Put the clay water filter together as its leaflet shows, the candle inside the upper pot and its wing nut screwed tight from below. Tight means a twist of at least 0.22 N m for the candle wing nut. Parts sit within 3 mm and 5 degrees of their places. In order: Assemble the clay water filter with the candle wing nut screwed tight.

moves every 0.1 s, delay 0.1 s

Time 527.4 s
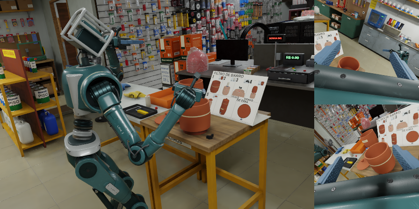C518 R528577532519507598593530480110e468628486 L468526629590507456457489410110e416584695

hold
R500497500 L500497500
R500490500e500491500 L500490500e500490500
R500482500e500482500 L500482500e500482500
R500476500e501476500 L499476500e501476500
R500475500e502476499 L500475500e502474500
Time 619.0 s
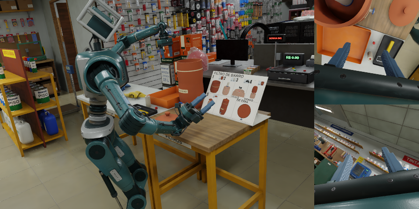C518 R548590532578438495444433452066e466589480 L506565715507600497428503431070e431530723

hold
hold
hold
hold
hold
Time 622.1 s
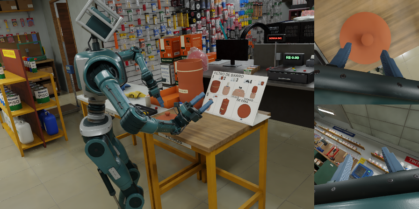C518 R548590533578438496444433451066e466589481 L493633651536593499499499400066e453551717

L500499500
hold
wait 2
L505508499
L509516498
L512524497
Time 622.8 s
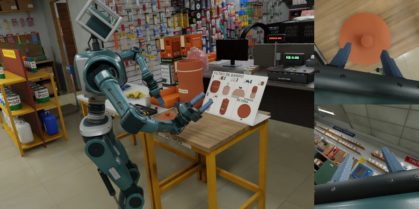C518 R548590533578438496444433451066e466589481 L495636650536593499499499400066e455553716

L513529498
L512529499
L510524499e509511492
L507518500
L505512500
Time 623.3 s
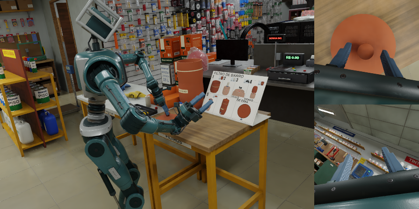C518 R548590533579438496444433451066e466590481 L501649650536593499499499400066e460560712

L502506500
hold
hold
L500500500500500500460
L500500500500500500460
L500500500500500500460
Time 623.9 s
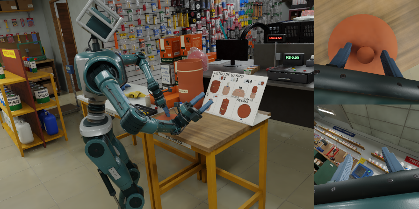C518 R548590533578438496444433451066e466590481 L501650650536593499499499400057e460561711

L500500500500500500460
L500500500500500500460
L500500500500500500461
hold
hold
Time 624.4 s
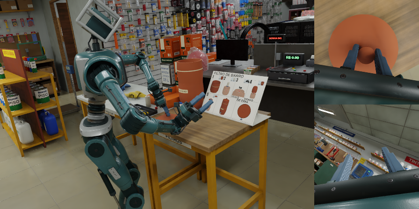C518 R548590533578438496444433451066e466590481 L501650650536593499499499400035e460561711

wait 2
L500492499
L500483499500499500500
L501465500500497499500e496480505
Re500500501 L500452501500496500500e494472506
L500442501500495499500e491468507
L500442501500495499500e490469506
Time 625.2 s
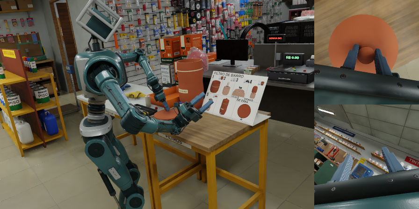C518 R548590533578438496444433451066e466589481 L501635650536593500503499400035e457551714

L500441501500495500500e490470504
L501441500500495500500e490471503
L501441500500495499500e490471501
L500441500500495499500e489472501
L501440501500495500500e489473500
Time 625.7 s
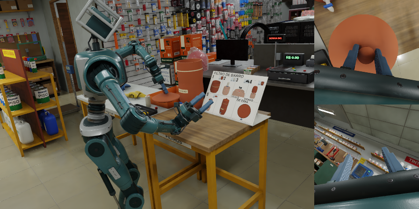C518 R548590533578438496444433451066e466589481 L501606650536593504512499401035e452536715

L502440502500495500500e489474499
L504442505500495499500e488476499
L506442509500495499500e487479500
L510444516499495500500e486483501
L515448523499495500500e487488502
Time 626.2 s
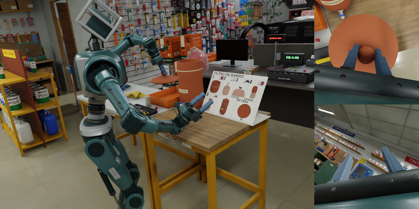C518 R548590533578438496444433451066e466589481 L503576653535593507521500402035e446524715

L521456531500496499500e489493503
L525462536500496499500e492496503
L528471541500495499500e494499503
L529479544500495500500e497501502
L531488546500495500500e500503501
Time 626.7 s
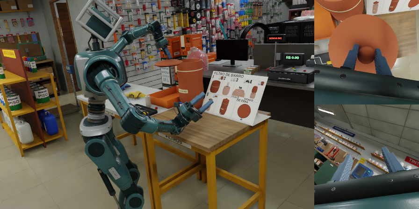C518 R548590533578438496444433451066e466590481 L515557671534593509528499404035e442523716

L532493547500495500500
L532497547501495499500
L532499547501495499500
L531500544500495499500
L529499541500495500500
